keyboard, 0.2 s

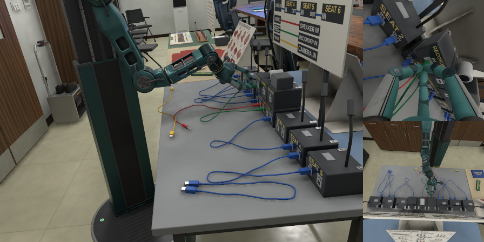R 248 398 1146, 83 55 1, 30 -45 -84, 5, tips 0 -12 152, 8 5 152, -10 6 152. Base. Camera 508, -4 43 90, 99 10 0

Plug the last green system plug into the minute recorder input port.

> d4 r1 x5
